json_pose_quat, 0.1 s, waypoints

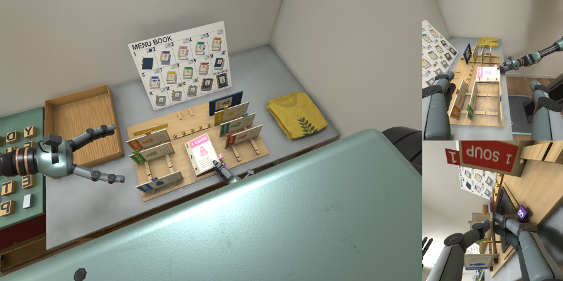R 330 -136 57, 94 33 -13, -6 -22 -97, 1, tips 0 -10 145, 12 8 147, -12 8 146. L 381 145 317, 0 -87 -50, -100 0 0, 126, tips 0 75 145, 12 -74 147, -12 -74 147. Base. Camera 109 -22 777, 41 -17 -90, -37 -93 0
{"right": {"position": [0.330, -0.136, 0.057], "rotation": [0.498, -0.652, 0.375, -0.432], "gripper": 0.001, "thumb": [0.000, -0.010, 0.145], "index": [0.012, 0.008, 0.147], "middle": [-0.012, 0.008, 0.146]}, "left": {"position": [0.381, 0.145, 0.317], "rotation": [0.354, 0.612, -0.612, 0.355], "gripper": 0.126, "thumb": [0.000, 0.075, 0.145], "index": [0.012, -0.074, 0.147], "middle": [-0.012, -0.074, 0.147]}, "base": [0.000, 0.000, 0.000]}

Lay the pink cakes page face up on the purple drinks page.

{"right": {"position": [0.319, -0.140, 0.061], "gripper": 0.007, "thumb": [0.000, -0.013, 0.144], "index": [0.012, 0.010, 0.147], "middle": [-0.012, 0.012, 0.145]}, "left": {"position": [0.381, 0.144, 0.317], "rotation": [0.353, 0.612, -0.613, 0.353]}}
